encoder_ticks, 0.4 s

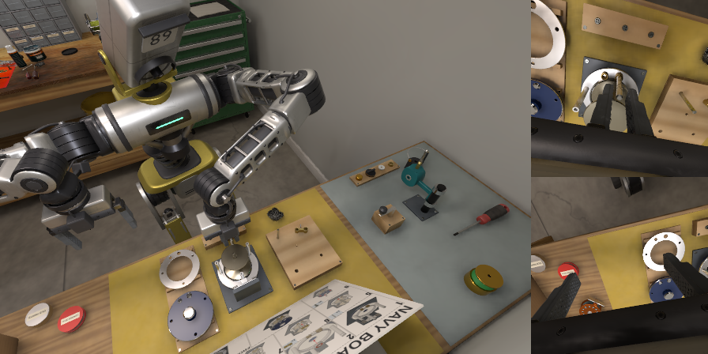R joints 132 74 -108 142 -65 95 -103, 256 -248 186, 0 0 -100, 17 99 0, 110. L joints 108 11 -108 98 106 -74 72, 393 -10 100, 0 1 -100, 17 99 1, 18. Torso joints 412. Base. Camera 719 -96 692, -56 35 -75, 57 82 -5
3554,2894,818,3663,1305,3134,872,110,3280,2175,816,3164,3255,1204,2867,18,412,0,0,2048

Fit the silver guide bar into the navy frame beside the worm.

3552,2894,816,3664,1301,3132,872,110,3312,2254,826,3170,3300,1155,2790,18,413,0,0,2048
